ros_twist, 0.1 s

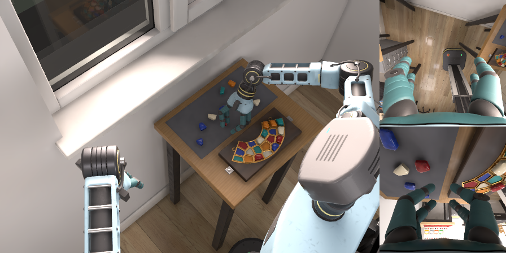R 422 -292 65, 1 46 -89, -100 4 1, 26, tips 19 -21 132, 19 21 131, -19 21 131, -19 -21 131. L 457 219 390, 0 0 -100, 0 -100 0, 112, tips 19 66 131, 19 -66 131, -19 -66 131, -19 66 131. Base. Camera 131 406 1366, 27 -41 -87, -81 -58 2

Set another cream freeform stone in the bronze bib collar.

right_twist: {linear: {x: 0.172, y: -0.032, z: -0.001}, angular: {x: -0.12, y: 0.06, z: -1.60}}
right_gripper: {position: 0.027}
right_thumb: {thumb_x: 0.000, thumb_y: 0.000, thumb_z: 0.000}
right_index: {index_x: 0.000, index_y: 0.000, index_z: 0.000}
right_middle: {middle_x: 0.000, middle_y: 0.000, middle_z: 0.000}
right_ring: {ring_x: 0.000, ring_y: 0.000, ring_z: 0.000}
left_twist: {linear: {x: 0.000, y: 0.000, z: 0.000}, angular: {x: 0.00, y: 0.00, z: 0.00}}
left_gripper: {position: 0.112}
left_thumb: {thumb_x: 0.000, thumb_y: 0.000, thumb_z: 0.000}
left_index: {index_x: 0.000, index_y: 0.000, index_z: 0.000}
left_middle: {middle_x: 0.000, middle_y: 0.000, middle_z: 0.000}
left_ring: {ring_x: 0.000, ring_y: 0.000, ring_z: 0.000}
cmd_vel: {linear: {x: 0.000, y: 0.000}, angular: {z: 0.00}}
